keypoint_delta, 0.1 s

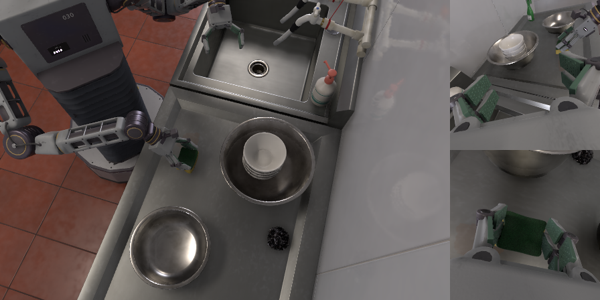R -138 1166 480, 68 71 -20, -28 0 -96, 72. L 0 986 824, 18 41 -89, -98 0 -19, 112. Camera 1226, 0 92 40, 100 0 0

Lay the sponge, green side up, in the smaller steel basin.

R500500500499500496501500505 L500500500500500500500500500
